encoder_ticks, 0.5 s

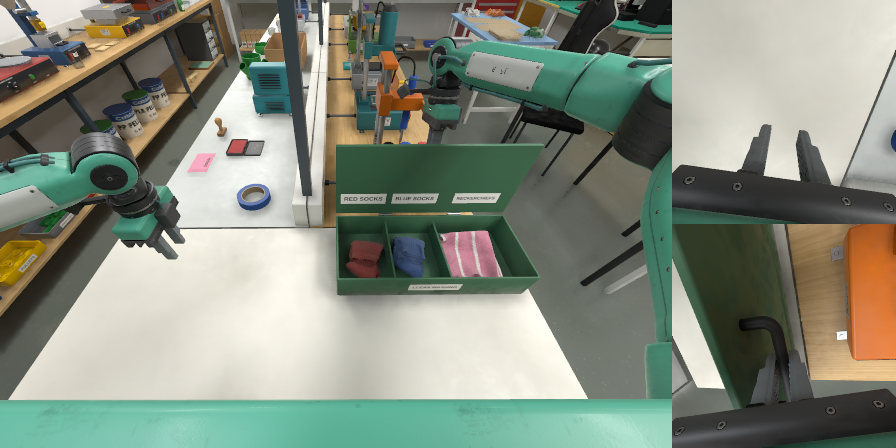R joints 104 27 -110 61 -64 97 -59, 703 -243 254, -27 0 -96, 96 0 -27, 12. L joints 87 72 -86 126 89 -91 -36, 453 338 197, 1 0 -100, 100 0 1, 29. Torso joints 694. Base. Head 0 49. Camera 135 1 632, 66 0 -75, 0 -100 0
3234,2359,794,2742,1315,3157,1375,12,3040,2870,1067,3483,3066,1015,1639,29,694,0,0,2048,2047,2601

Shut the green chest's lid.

3259,2410,796,2854,1296,3118,1431,9,3041,2870,1067,3484,3066,1014,1639,29,694,0,0,2048,2047,2601
